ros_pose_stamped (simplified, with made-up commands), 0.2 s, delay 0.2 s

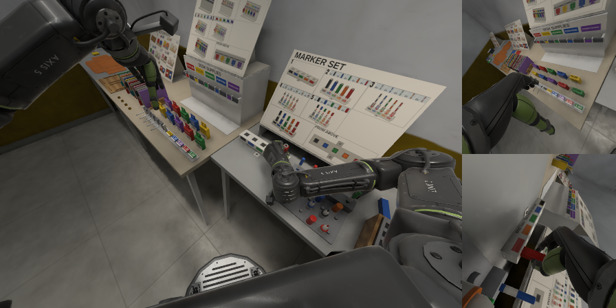R 448 -300 77, 49 -80 -35, 86 52 0, 7, tips 16 30 124, 16 60 125, 7 45 62, -10 43 56, -22 41 51. L 555 98 300, 0 0 -100, -100 0 0, 96, tips 15 12 123, 21 -106 124, 4 -106 125, -13 -107 122, -28 -104 102. Base. Camera 99 -18 523, 64 -14 -75, -21 -98 0
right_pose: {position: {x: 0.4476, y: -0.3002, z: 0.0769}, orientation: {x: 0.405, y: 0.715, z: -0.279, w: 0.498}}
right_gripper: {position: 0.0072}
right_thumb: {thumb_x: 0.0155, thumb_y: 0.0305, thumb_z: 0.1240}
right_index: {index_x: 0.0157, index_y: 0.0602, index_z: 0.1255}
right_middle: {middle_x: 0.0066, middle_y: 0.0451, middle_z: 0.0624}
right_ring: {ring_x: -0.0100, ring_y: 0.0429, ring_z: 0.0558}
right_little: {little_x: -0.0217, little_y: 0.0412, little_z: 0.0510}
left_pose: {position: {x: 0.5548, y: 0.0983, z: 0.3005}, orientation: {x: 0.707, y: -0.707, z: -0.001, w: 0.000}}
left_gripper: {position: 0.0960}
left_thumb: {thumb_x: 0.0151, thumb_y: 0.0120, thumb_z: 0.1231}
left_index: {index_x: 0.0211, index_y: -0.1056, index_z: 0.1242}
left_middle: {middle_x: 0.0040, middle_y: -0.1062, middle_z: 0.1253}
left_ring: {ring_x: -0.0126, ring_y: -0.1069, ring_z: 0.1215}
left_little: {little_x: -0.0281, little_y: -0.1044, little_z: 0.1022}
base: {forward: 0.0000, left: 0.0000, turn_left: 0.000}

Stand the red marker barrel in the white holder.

right_pose: {position: {x: 0.4477, y: -0.3001, z: 0.0659}, orientation: {x: 0.405, y: 0.715, z: -0.279, w: 0.497}}
right_gripper: {position: 0.0000}
right_thumb: {thumb_x: 0.0162, thumb_y: 0.0428, thumb_z: 0.1204}
right_index: {index_x: 0.0172, index_y: 0.0481, index_z: 0.1214}
right_middle: {middle_x: 0.0065, middle_y: 0.0446, middle_z: 0.0626}
right_ring: {ring_x: -0.0101, ring_y: 0.0432, ring_z: 0.0555}
right_little: {little_x: -0.0213, little_y: 0.0412, little_z: 0.0510}
left_pose: {position: {x: 0.5550, y: 0.0982, z: 0.3004}, orientation: {x: 0.707, y: -0.707, z: -0.001, w: 0.000}}
base: {forward: 0.0000, left: -0.0001, turn_left: 0.001}
